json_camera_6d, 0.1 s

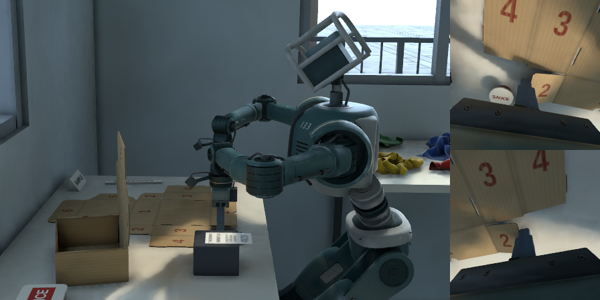R -11 121 2329, -3 97 22, 0 -22 97, 0. L -13 214 1927, -1 98 22, 1 -22 98, 0. Base. Camera 668, 1 -97 -22
{"right": {"position": [-0.011, 0.121, 2.329], "rotation": [-1.000, -0.025, -0.002, 0.004, -0.224, 0.974], "gripper": 0.000}, "left": {"position": [-0.013, 0.214, 1.927], "rotation": [-1.000, -0.016, 0.006, 0.009, -0.217, 0.976], "gripper": 0.000}, "base": [0.000, 0.000, 0.000]}

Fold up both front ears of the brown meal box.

{"right": {"position": [-0.011, 0.102, 2.307], "rotation": [-1.000, -0.025, -0.003, 0.003, -0.218, 0.976], "gripper": 0.000}, "left": {"position": [-0.012, 0.187, 1.940], "rotation": [-1.000, -0.016, 0.009, 0.012, -0.223, 0.975], "gripper": 0.000}, "base": [0.000, 0.000, 0.000]}
